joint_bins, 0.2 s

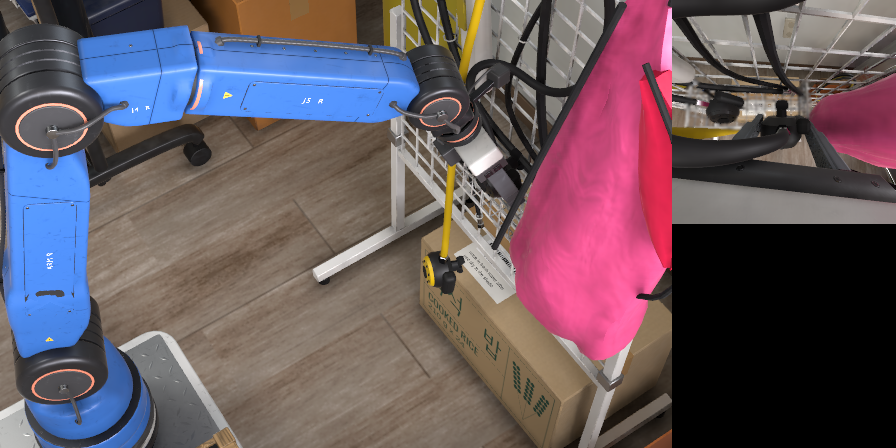R joints 108 8 104 1 43 -12, 49 -748 771, -12 -41 -91, -99 15 7, 76. Camera -707 -50 2130, 50 -27 -82, -53 -84 -5

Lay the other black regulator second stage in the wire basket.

131 136 118 153 133 94 135
